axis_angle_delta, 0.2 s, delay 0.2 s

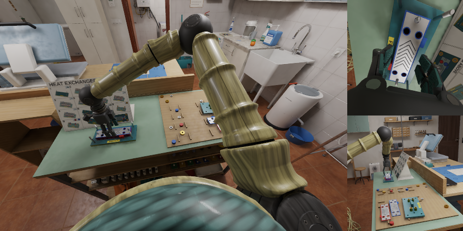R 632 172 66, 0 -1 -100, 98 -18 0, 66. Base. Head -19 46. Camera 127 -26 597, 66 -23 -71, -33 -94 0

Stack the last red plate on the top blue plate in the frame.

position: -1.5 -5.9 5.7; rotation: -0.03 1.00 -0.03 0.1
base: 0.0 0.0 0.0
